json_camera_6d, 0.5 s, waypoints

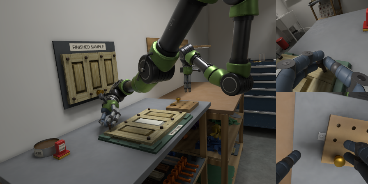R 315 -23 1166, 8 98 19, -32 20 -93, 73, tips 0 -46 145, 12 45 147, -12 45 147. L -125 130 783, 7 50 -86, -83 51 23, 2, tips 0 10 146, 12 -5 145, -12 -13 147. Base. Camera 320, -9 -98 -19
{"right": {"position": [0.315, -0.023, 1.166], "rotation": [0.944, -0.016, -0.329, -0.319, 0.203, -0.926], "gripper": 0.073, "thumb": [0.000, -0.046, 0.145], "index": [0.012, 0.045, 0.147], "middle": [-0.012, 0.045, 0.147]}, "left": {"position": [-0.125, 0.130, 0.783], "rotation": [-0.554, -0.700, -0.450, -0.829, 0.511, 0.225], "gripper": 0.002, "thumb": [0.000, 0.010, 0.146], "index": [0.012, -0.005, 0.145], "middle": [-0.012, -0.013, 0.147]}, "base": [0.000, 0.000, 0.000]}

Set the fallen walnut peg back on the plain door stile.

{"right": {"position": [0.315, -0.024, 1.165], "rotation": [0.944, -0.016, -0.329, -0.319, 0.203, -0.926], "gripper": 0.074, "thumb": [0.000, -0.045, 0.145], "index": [0.012, 0.045, 0.147], "middle": [-0.012, 0.045, 0.146]}, "left": {"position": [-0.122, 0.138, 0.781], "rotation": [-0.554, -0.699, -0.452, -0.830, 0.510, 0.227], "gripper": 0.000, "thumb": [0.000, 0.006, 0.144], "index": [0.012, -0.004, 0.145], "middle": [-0.012, -0.005, 0.144]}, "base": [0.000, 0.000, 0.000]}
